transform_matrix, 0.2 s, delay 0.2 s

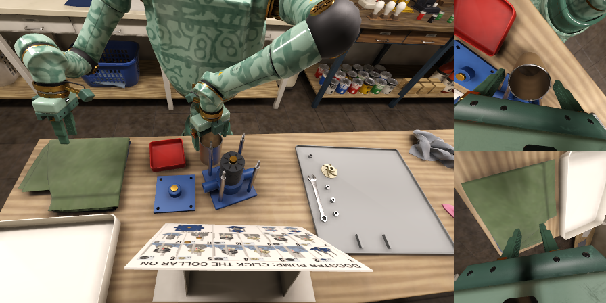R 446 -316 171, 34 -2 -94, 91 25 33, 38. L 323 72 101, -1 0 -100, -69 72 1, 100. Base. Camera 770 148 660, -59 -2 -81, -14 99 8
right matrix: -0.224 0.913 0.341 0.446 0.969 0.246 -0.023 -0.316 -0.105 0.325 -0.940 0.171; gripper: 0.038
left matrix: -0.719 -0.695 -0.007 0.323 -0.695 0.719 0.003 0.072 0.003 0.007 -1.000 0.101; gripper: 0.100
base: 0.000 0.000 0.000

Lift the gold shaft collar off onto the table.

right matrix: -0.223 0.913 0.341 0.445 0.969 0.246 -0.023 -0.315 -0.105 0.326 -0.940 0.172
left matrix: -0.731 -0.682 -0.003 0.330 -0.682 0.731 0.001 0.077 0.001 0.003 -1.000 0.195
